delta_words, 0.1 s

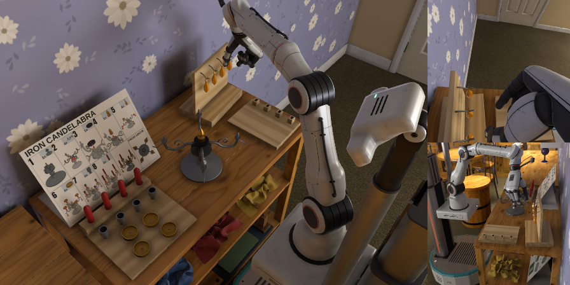R 90 896 1302, -39 91 12, 84 30 44, 24, tips 21 35 177, 21 98 178, 9 62 105, -14 57 94, -30 56 84. Base. Camera 1154, 1 72 69, 100 -1 0

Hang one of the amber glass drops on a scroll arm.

R right 15 down 14 away 56 tipaway 2 ccw 4 tipleft 3 close 1t500500499i500498499m500500500r499500500l500499500 B500500500
